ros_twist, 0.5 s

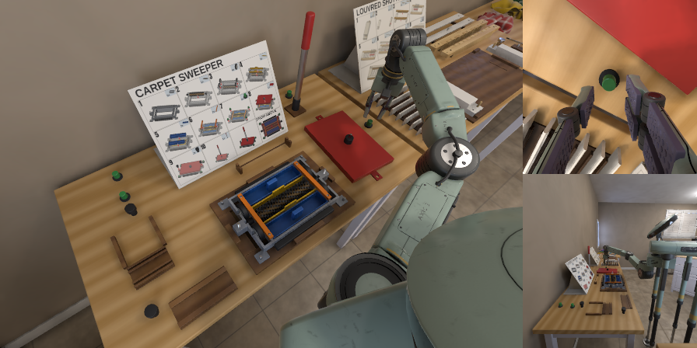R 770 -368 64, 0 0 -100, 64 77 0, 34. Base. Camera 192 209 694, 55 -17 -82, -26 -96 2

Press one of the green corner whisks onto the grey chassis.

twist: {linear: {x: -0.003, y: 0.000, z: -0.042}, angular: {x: 0.00, y: 0.00, z: 0.00}}
gripper: {position: 0.034}
cmd_vel: {linear: {x: 0.000, y: 0.000}, angular: {z: 0.000}}
